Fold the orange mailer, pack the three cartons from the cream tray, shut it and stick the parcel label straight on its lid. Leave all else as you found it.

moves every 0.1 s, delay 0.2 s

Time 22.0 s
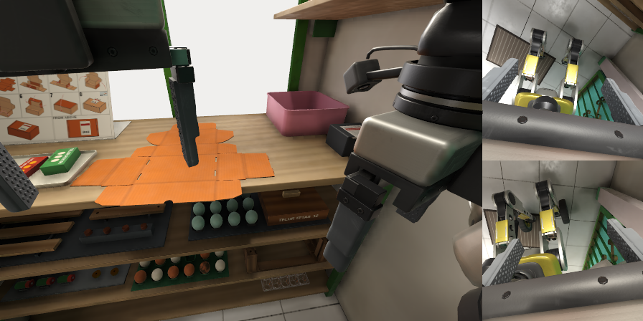C532 R537539284500600500588500547110e589518321 L476520283500600500588500547110e415482249 E473533

hold
E510496
E536487
E569476
E595467
E604464
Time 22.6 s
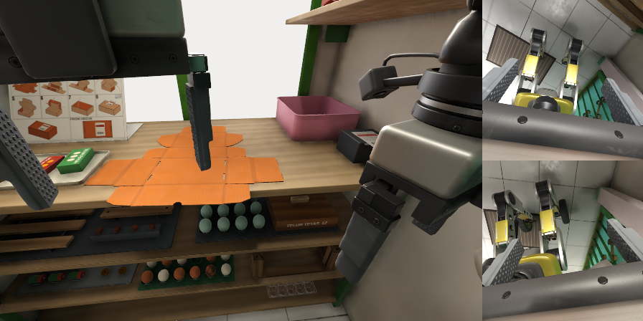C531 R541539280500600500592500540110e596519313 L481520285500600500592500540110e417483256 E478531

E592468
E562478
hold
hold
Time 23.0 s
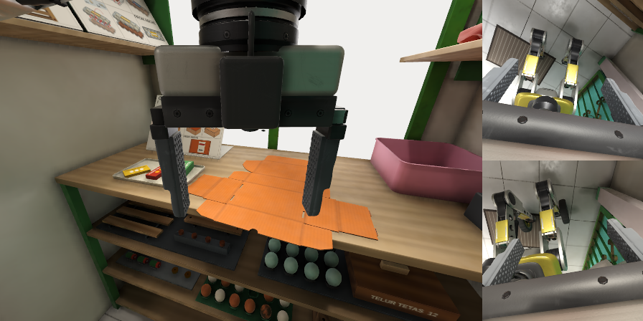C522 R559543259500600500600500499110e622522266 L505524287500600500600500499110e435486287 E502522

hold
hold
hold
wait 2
B501500504
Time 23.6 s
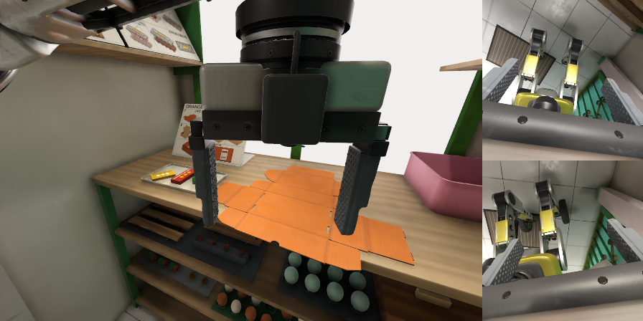C521 R561543254500600500600500491110e625523257 L510524287500600500600500492110e440487291 E506521

B504500513
B508500523
B512500534
B515501543
B518501552
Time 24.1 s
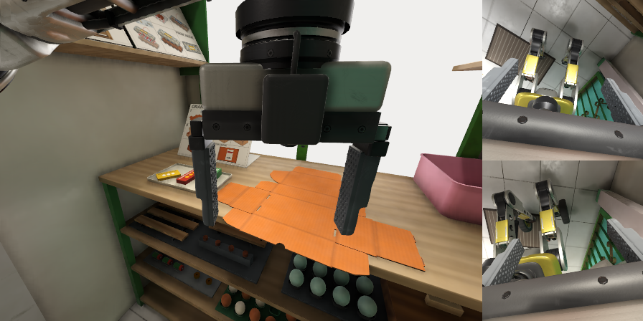C521 R561543254500600500600500491110e625523258 L510524287500600500600500492110e440487291 E506521

R499500501 L499500500 B521501559
B523501566
B524502571
L499500500 B525502575
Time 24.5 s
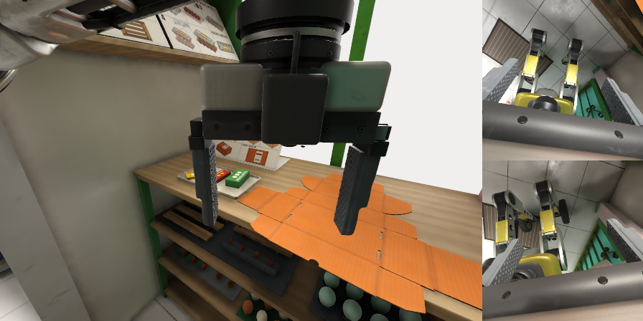C521 R561543255500600500600500491110e624523258 L510524287500600500600500492110e440487291 E506521

B526502577
B527502578
B527502578
B526502576
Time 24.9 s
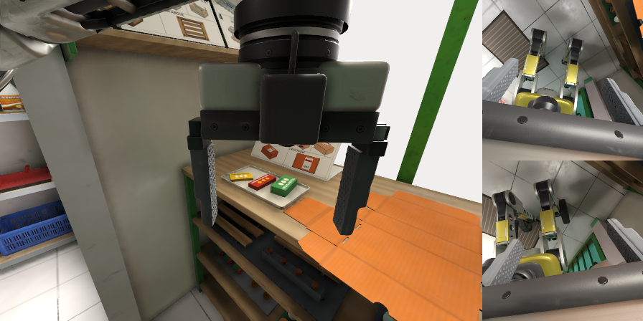C521 R561543255500600500600500491110e624523258 L509524287500600500600500492110e439487291 E506521

L500500500 B524502572
B523501567
B521501562
B518501555
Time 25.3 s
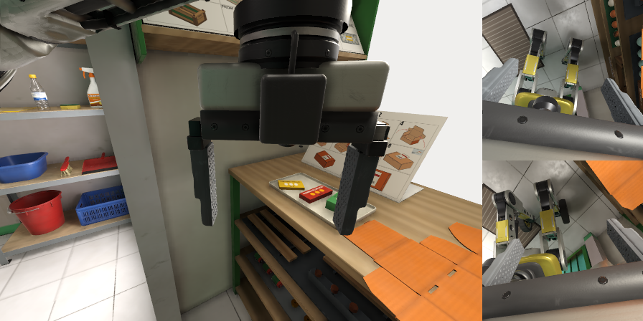C521 R561543255500600500600500491110e624523262 L510524287500600500600500492110e438487291 E506521

B515501546
B513500537
B510500527
L501500500 B506500517
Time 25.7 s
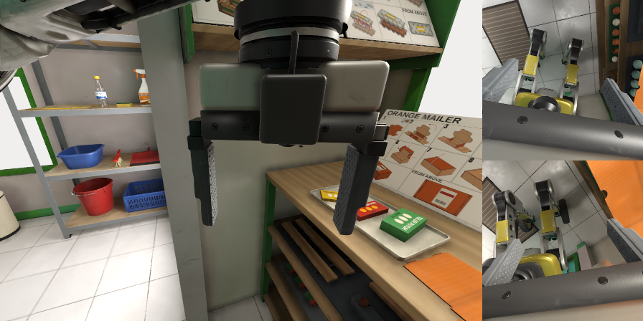C521 R561543255500600500600500491110e625523258 L510524287500600500600500492110e440487291 E506521

R500500499
B500500497
R501500499 B501500488
B503500480
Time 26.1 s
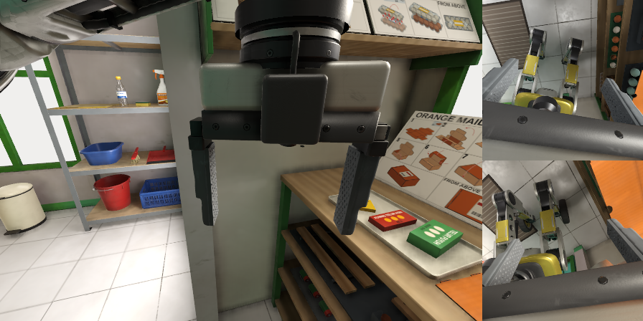C521 R561543255500600500600500491110e624522258 L510524287500600500600500492110e440487291 E506521

B505500473
L501500500 B506500466
B506500458
B507500451
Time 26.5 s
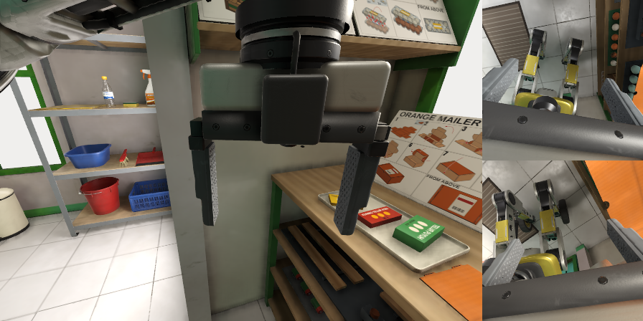C521 R561543254500600500600500491110e625523257 L510524287500600500600500492110e440487291 E506521

B508499445
B509499439
B510499434
B510500430
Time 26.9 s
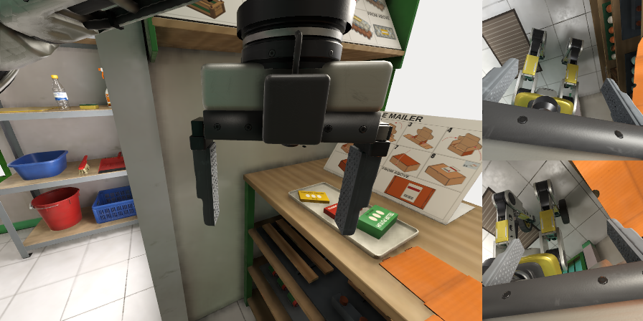C521 R561543254500600500600500491110e625523257 L510524287500600500600500492110e440487291 E506521

B511500427
R500499499 B511499423
B512499421
R501500500 B512499419
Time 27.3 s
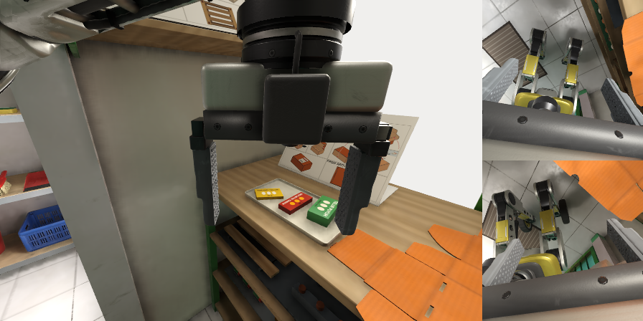C521 R561543254500600500600500491110e625523257 L510524287500600500600500492110e440487291 E506521

L500500500 B512499418
B512499419
B512499420
B511499422
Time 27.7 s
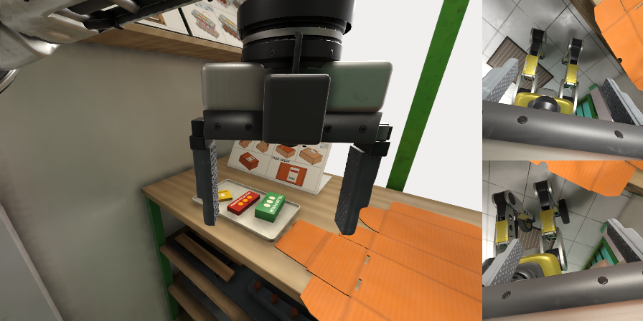C521 R561543254500600500600500491110e625523257 L510524287500600500600500492110e440487291 E506521

B511499424
B510499427
B510499431
B509500436
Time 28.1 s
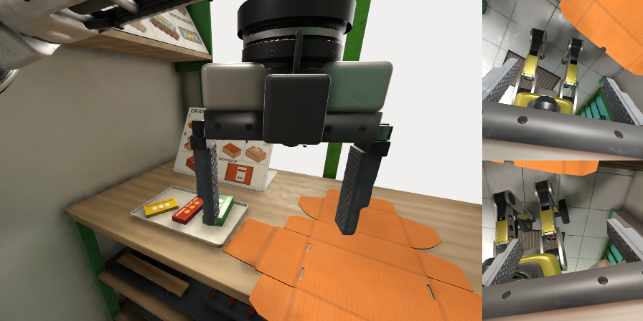C521 R561543254500600500600500491110e625523257 L510524287500600500600500492110e440487291 E506521

B509500441
B508500447
B507500454
B506500461
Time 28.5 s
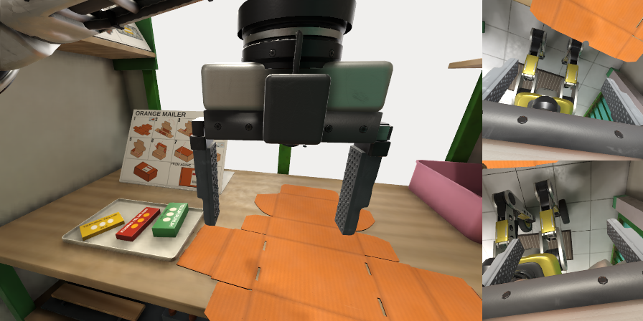C521 R561543254500600500600500491110e625523257 L510524287500600500600500492110e440487291 E506521

R499500500 B505499468
B503499475
B502500483
L499500500 B501501491
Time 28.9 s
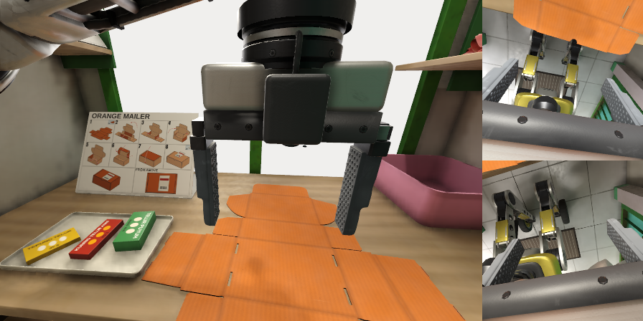C521 R561543254500600500600500491110e625522257 L510524287500600500600500492110e440487291 E506521

hold
L499500500
hold
hold
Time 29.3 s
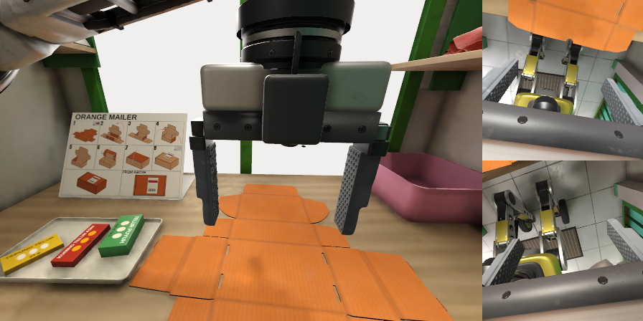C521 R561543254500600500600500491110e625522257 L510524287500600500600500492110e440487291 E506521

L500501500
R500505500e500505500 L500505500e500505500
R500514500e500514500 L500513500e500513500
R500521500e500520500 L500521500e500520500
R500524500e501523499 L500524500e500523501
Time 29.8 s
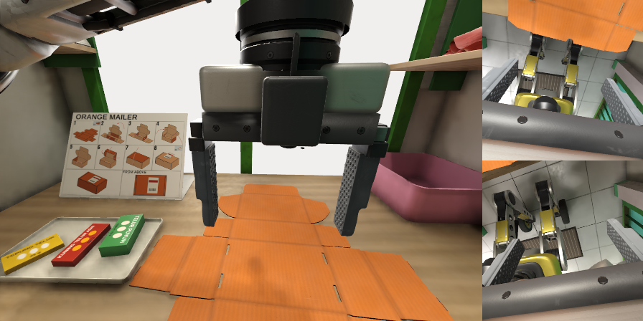C521 R561543254500600500600500491110e625523257 L510524287500600500600500492110e440487292 E506521

R500524500e501523499 L500524500e500523501
R500520500e500521500 L500520500e500521500
R500513500e499516502 L500513500e500516498
R500505500 L500505500
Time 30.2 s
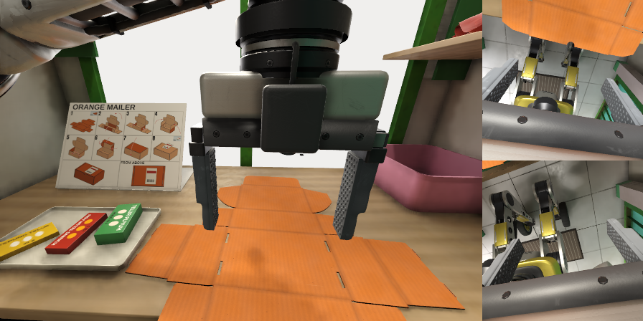C521 R561544254500600500600500491110e625523257 L510526287500600500600500492110e440487292 E506521

hold
L500500500
hold
hold
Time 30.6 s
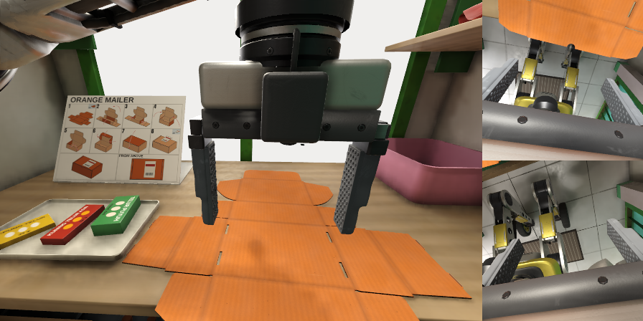C521 R561543254500600500600500491110e624522258 L510524287500600500600500492110e440487291 E506521

R501502514e502502497 L495506511
R501504530500500501500e502505498 L489511522500500499500
R502506543500500502500e501508501 L485516531500500498500
R502507549501500502481e500506503 L483518535500500498481
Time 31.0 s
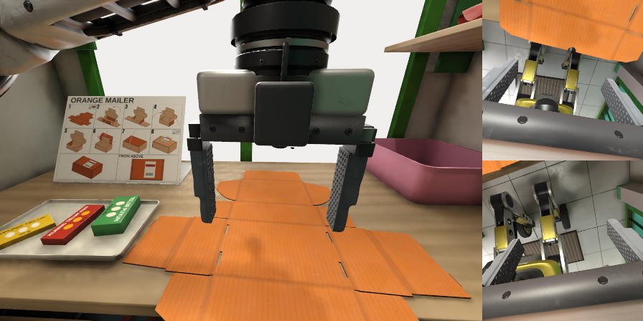C521 R561543259500600500600500491110e625522257 L508526290500600500600500492110e439487292 E506521

R502507552501500502500e500501503 L481519538499501498500
R502507552501500503477e497494503 L481519538500501497467
R502507552e496490505 L481519538500500497500
R502507553502500502481e494490509 L482519537500500498481
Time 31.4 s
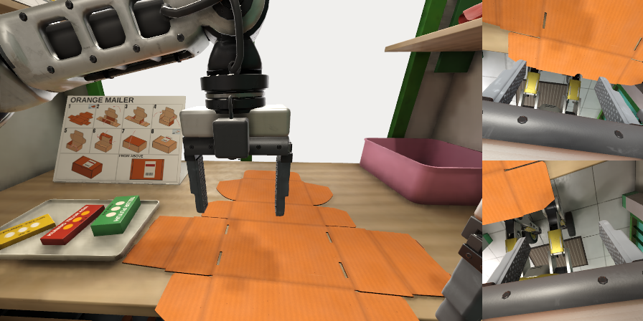C521 R562546280496600499600504491078e625525258 L500534306504600499599496491077e430496296 E506521

R502507554502501502500e491495515 L482519538500500498500
R503507553501501503482e489500519 L481519538500500498482
R502507553501500503500 L481519538500500498500
R502507552 L482518537500500498500
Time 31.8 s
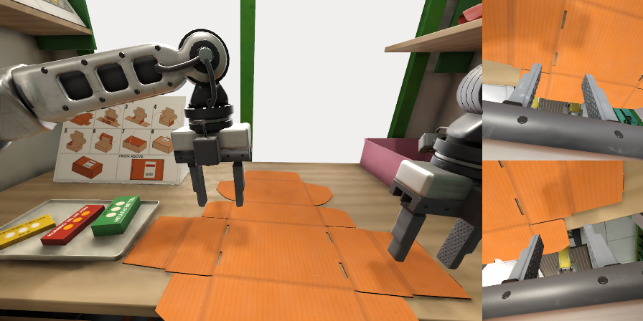C521 R563550303493600500599507490040e622521262 L492542322508600499599492491040e423504298 E506521

R502507552501500502500 L482519537500500498500
R502509552501500502500 L482520537501500498500
R502516548 L485526533
R501524541501500501500 L490531527500500499500
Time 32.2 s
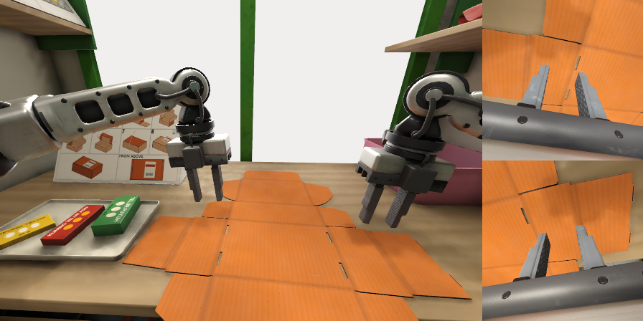C521 R563553325489599500599511490036e615523273 L483551339511599498599489491036e419511300 E506521

R501526527 L495528517
R501524513 L499522508
R500520504 L501518502
R500516501 L501516501
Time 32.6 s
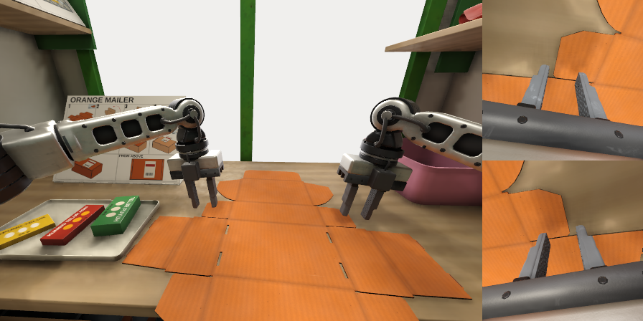C521 R564563340488599500599512490036e607526281 L479563348513599498599487490036e419518302 E506521

R500509500 L500509500
hold
hold
R495504502 L504504500
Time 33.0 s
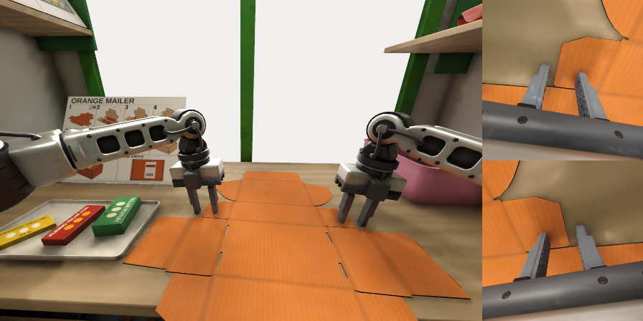C521 R564567341488599501599512491036e608529281 L479567349512599499599488490035e419521303 E506521

R490502504 L508503500
R487502505 L511502500
R488501503 L513502500500500499500
R492499502 L510499499
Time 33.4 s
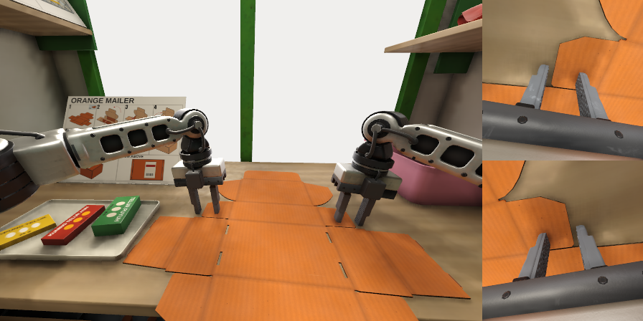C521 R561567342489599501599511490037e606529283 L481567349511599499599489491037e421521303 E506521

R493495501 L508496499
R492491501e498492500 L509492499
R491487500501499502507e497491502 L509487498e505491500
R488485501 L512484498500501497506
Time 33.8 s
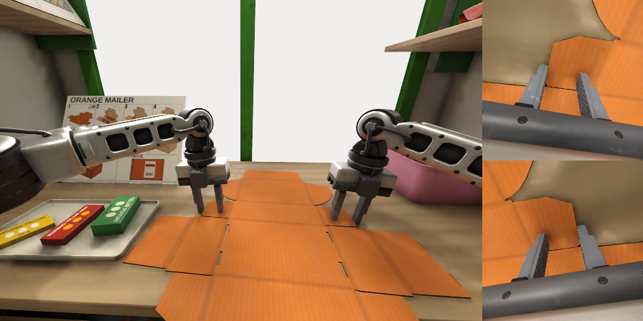C521 R560566342490599500599510490039e605528283 L482566349510599499599490492039e422520303 E506521

R486484501 L515483497
R482483502 L519483497
R477484502501499503500 L523484497
R473487503504499504500 L528487496503500496500
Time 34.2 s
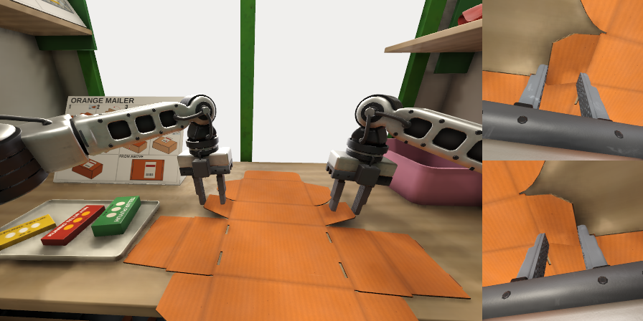C521 R558559342490600501599510490040e603524284 L484559349510600499599490491040e425516303 E506521

R470492503507500504500 L531492496507500494500
R467499503509501506500 L534499495508500492500
R467506504509501508500 L533506496507499490500
R471513504508501508500 L530514496506498490510
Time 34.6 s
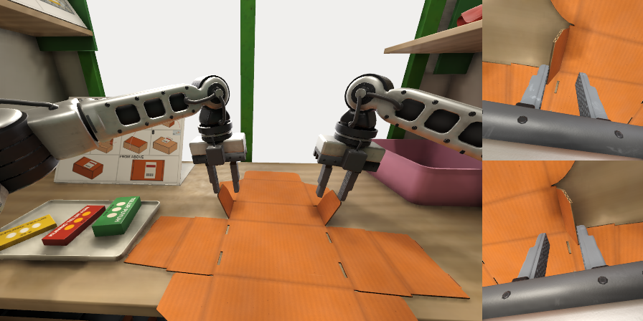C521 R549551343488599510599513490037e599520286 L494551349514599508599487491036e429512304 E506521

R475518503507502509500 L525519497505498490500
R481523502504501509500 L518526498501499491493
R488526502501500509500 L512530499498500491500
R490516502502500509500 L510517499499500490500
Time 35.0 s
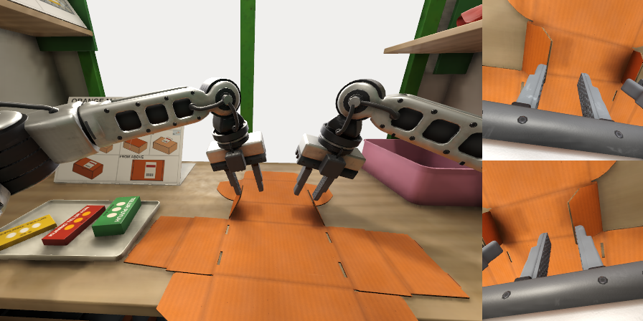C521 R536553344477595523596526491036e600522287 L506552347527595519596475491043e429513304 E506521

R494513500501500508500 L505513498500500492500
R497513500 L503513499
R499510500 L502510500
R499506500 L501506500
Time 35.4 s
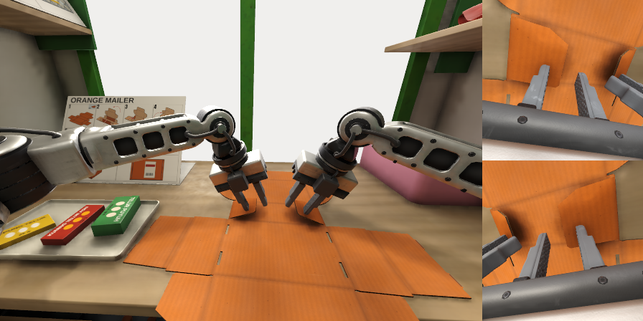C521 R533561344465591524592537491036e603531285 L510561346538591518592463491035e425521304 E506521

hold
hold
R500504500 L500504500499500500500
R500505501 L500506501
R503506505500499500500 L503506504499499500500
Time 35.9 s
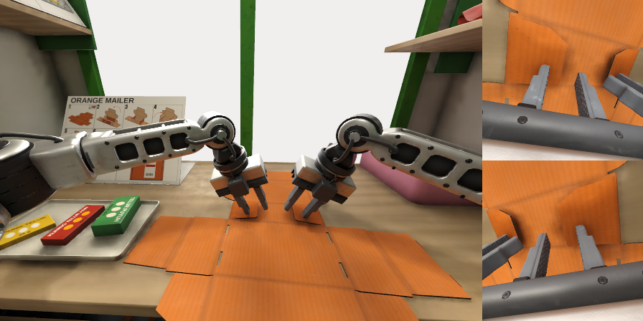C521 R532563344466591524592537491036e603531285 L510563347538591518592463491035e425522305 E506521

R506505510500498500500 L506506508500497500500
R509505516500497500500 L509506513500496500500
R511505518500497500500 L511506515500496500500
R511505518500497500500 L512506515500497500500
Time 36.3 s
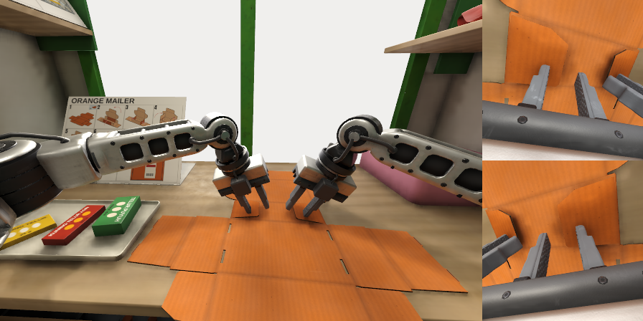C521 R535563348465591523593537494035e602532286 L512563350538591519593463494035e428522306 E506521

R511505518500496500500 L511506514500497500500
R510505516500496500500 L510506513499497500500
R508505514 L509506511499497500500
R505505509500499500500
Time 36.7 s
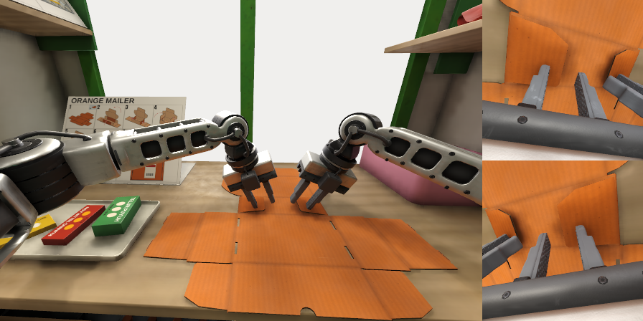C521 R538563354464591521593537499035e601532287 L516563355537591520593463498035e433522307 E506521

L503506503
L502506502500500499500
hold
R502503502 L501503501500500500500
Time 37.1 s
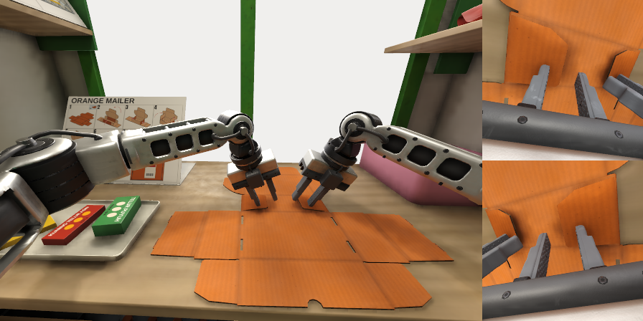C521 R540563357463591521593537501035e599532288 L517563357536591521593463500035e437522308 E506521

R505489501502501497500 L497490501502500503500e499488497
R509473500503503494500 L490473501504500505500
R516457499503502492500 L482457500503500507500
R521454497501500492500 L477455498501500508500
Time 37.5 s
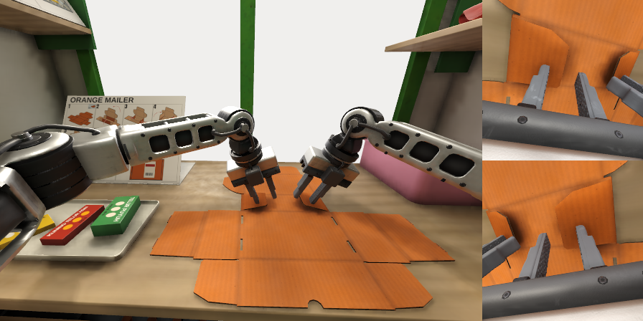C521 R541560356467592522594534500036e599530287 L516560356533592522594466500035e437520307 E506521

R523470487498499494500 L477471487498500506500
R522490474496499496500 L477489475496500504500
R524500463494499497500 L475500464494501504500
R526504456493499496500e528500475 L472504457493502504500
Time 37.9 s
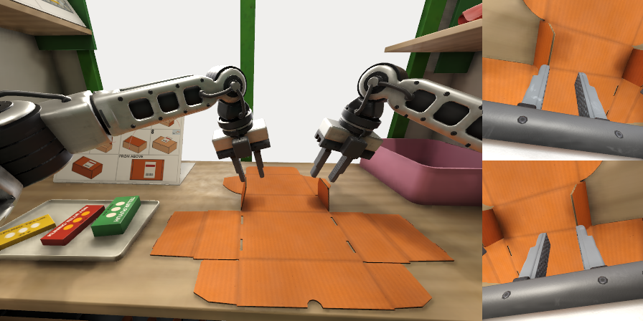C521 R550545352476594522597525500036e600521286 L506545352524594522597475500035e434510304 E506521

R524510452492499496500 L474510453493502504500
R520516450492499496500 L478516451492501505500e473501490
R518520450492498496500 L480519450492501505500e476500490
R517521450492498496500 L480520450492502504500
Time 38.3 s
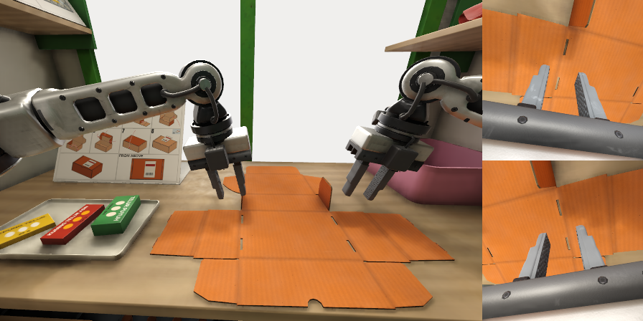C521 R561547333481597513598519499036e611521276 L495547333519597513598481500035e421510300 E506521

R517524451493499497500 L481523452493501504500
R515526456494499497500 L484526456494501504500
R509526469 L490526470496501502500
R502524484 L496524485
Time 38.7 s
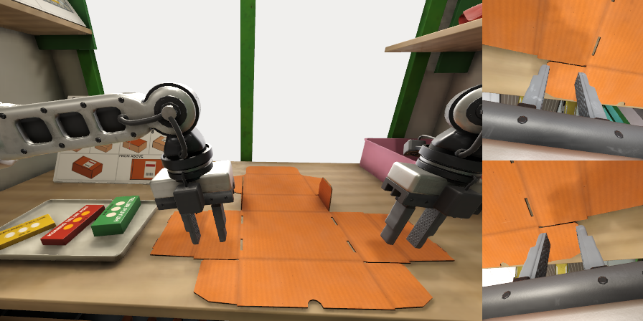C521 R569557312487599503599513499036e622526263 L487557312513599503599487500035e411512295 E506521

R500520494 L500520494
R500514499499500500500 L500514498
R500507500 L500507499
L500503500
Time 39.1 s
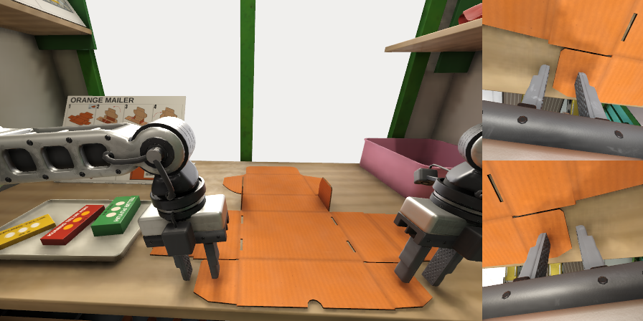C521 R570566305488599501599512500036e626530256 L486566306512599500599488499035e408516295 E506521

hold
hold
R495502500 L505502500
R491501500 L510502500
R488501501 L512502500
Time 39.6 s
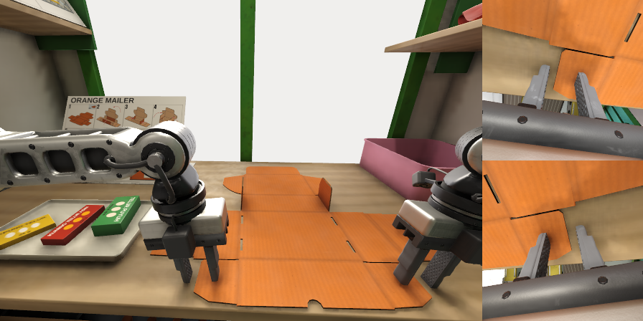C521 R570567305488599500599512499036e626531256 L486567306512599500599488499035e408517295 E506521

R490501501 L511501500
R492499501 L509499500e506496502
R494495500 L508496500
R493491500 L508491500
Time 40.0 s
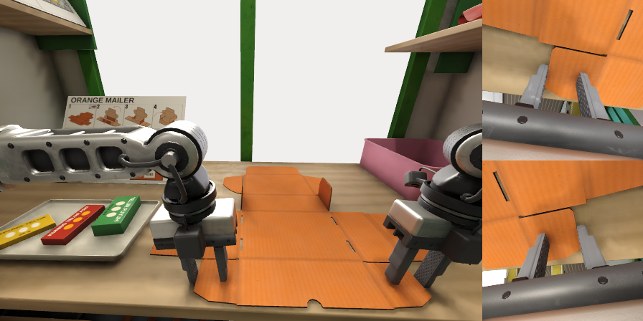C521 R567567305489599500599511499039e625530258 L489567306510599500599490500039e411516297 E506521

R491488500 L509488500
R489486501e497492505 L511485500500500497506
R486485501500499503505 L514483500
R482484501 L518483500
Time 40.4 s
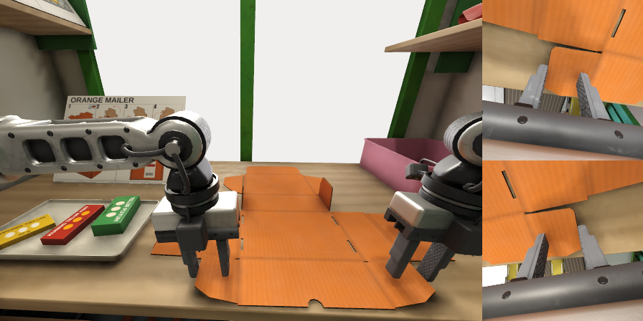C521 R567562305491600500600509499040e624529260 L489563306509600500600491500040e413514297 E506521

R478485501 L522484499
R473488501500499505500 L527487499500501495500
R470493501500499506500 L531492499500501494500
R468499501500499508500 L533498499500501492500
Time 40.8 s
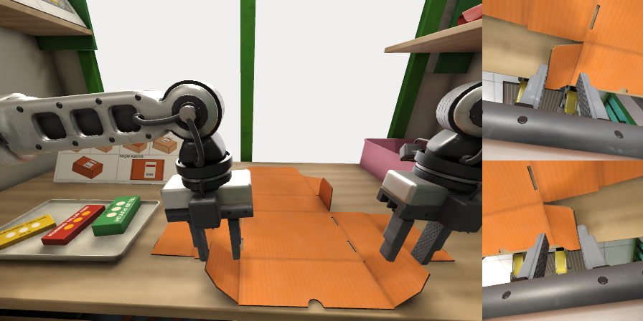C521 R561554306491600500600509499039e621525264 L495554306509600500600491500039e418509298 E506521

R468506501500499509500 L533506500499501491500e514503506
R471513501499500510510 L530513500499500490510
R475518501499500510500 L526519500499500490500
R481525501499500510492 L519526500499501492494
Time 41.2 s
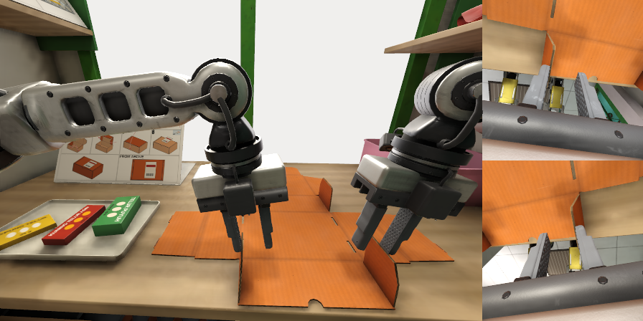C521 R548550306481598501598519500035e617522270 L508550306519598500598481500034e426507301 E506521

R488529501499500510500 L513531500499501492500
R491519501500500510500 L510518500500500490500
R494513499501500507500e506506492 L505513499500500492500
R497512500501500504500 L503513500500500496500
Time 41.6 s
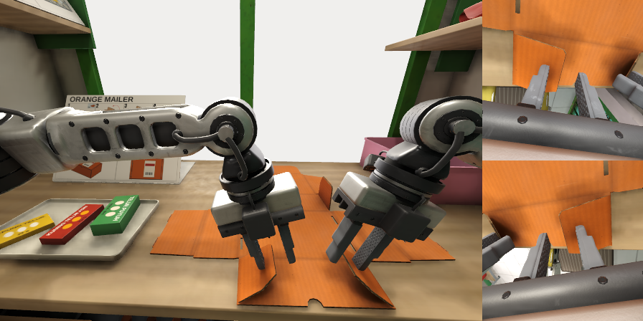C521 R540559306466594500594534499035e618529270 L516559305534594499594466499036e425514303 E506521

R498510500 L502510500
L501506500
hold
hold
